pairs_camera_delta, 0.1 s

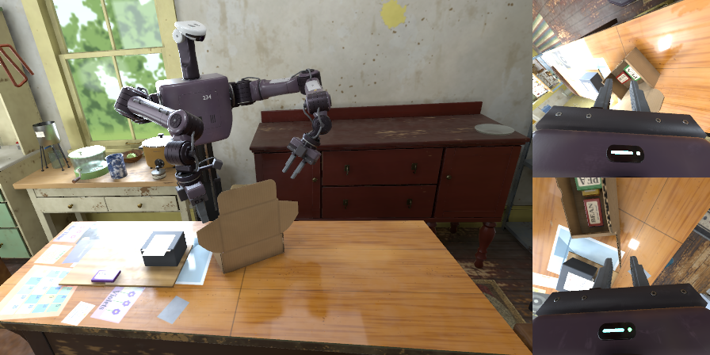R -188 114 967, 19 86 47, 43 36 -83, 28. L 86 -18 1197, -52 80 29, 76 59 -28, 28. Base. Camera 743, -7 -90 -42

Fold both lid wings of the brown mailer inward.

R: position x=+0 y=+0 z=+1 rotation rx=+0.1 ry=+0.0 rz=+0.0 | L: position x=-3 y=+4 z=-19 rotation rx=-4.2 ry=+14.0 rz=-3.3 | base forward=+0 left=+0 turn_left=+0.0
